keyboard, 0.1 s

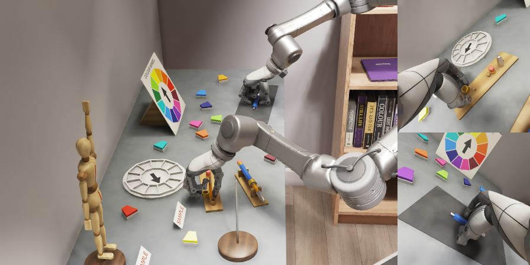R 144 1019 1833, 0 100 0, -97 0 24, 14, tips 16 29 122, 18 71 122, 7 47 80, -11 43 72. L -33 1000 1313, 7 100 -2, 99 -7 -14, 29, tips 15 -28 134, 26 -73 135, 6 -73 135, -11 -44 71. Base. Camera 1025, -3 52 85, 100 5 0

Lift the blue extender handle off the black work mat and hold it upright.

R> r1 z2 index 0 0 1 L> x1
